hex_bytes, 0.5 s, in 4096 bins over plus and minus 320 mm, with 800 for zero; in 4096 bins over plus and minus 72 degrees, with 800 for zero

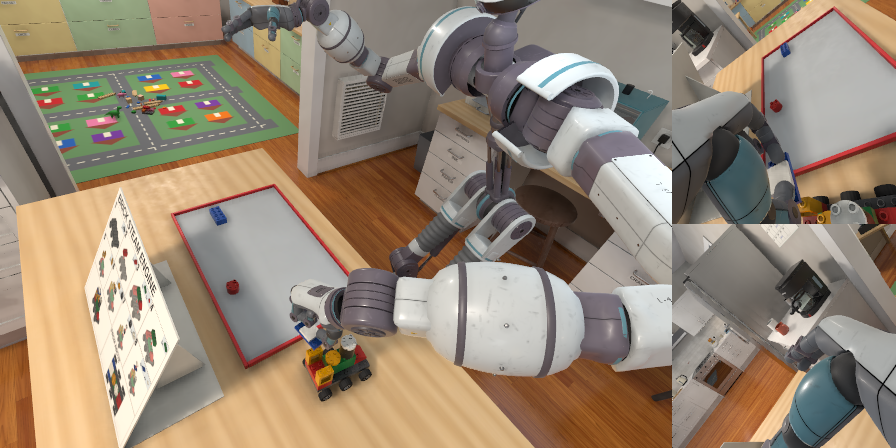R -218 326 1140, -26 25 -93, -95 9 29, 119, tips 21 -14 152, 30 130 154, 6 130 155. L 16 654 391, -5 100 -5, 71 0 -70, 14, tips 24 -34 134, 26 -79 135, 9 -56 78. Base. Camera 783, 7 67 74, 99 -10 0

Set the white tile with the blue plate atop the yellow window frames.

8008008008008008000008008008008008008008008008007CE8F986781B82094BFFF800800800800800800800800800800800800
